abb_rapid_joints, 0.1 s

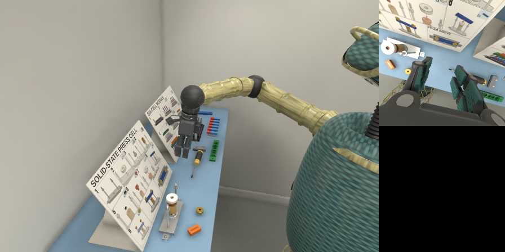R joints 97 19 98 110 94 94 61, 610 138 195, 10 7 -99, 51 -86 -1, 54. Torso joints 618. Base. Camera 79 753 737, 56 -68 -47, -76 -65 3
MoveAbsJ [97.4,18.7,98.2,109.8,94.3,93.9,61.2], vmax, fine, tool0;
g_MoveTo 53.8;
Set_torso [618.4];
Set_base [0.0,0.0,0.0];

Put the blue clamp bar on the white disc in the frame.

MoveAbsJ [96.6,25.2,98.6,111.7,91.5,92.8,55.9], vmax, fine, tool0;
g_MoveTo 54.5;
Set_torso [619.7];
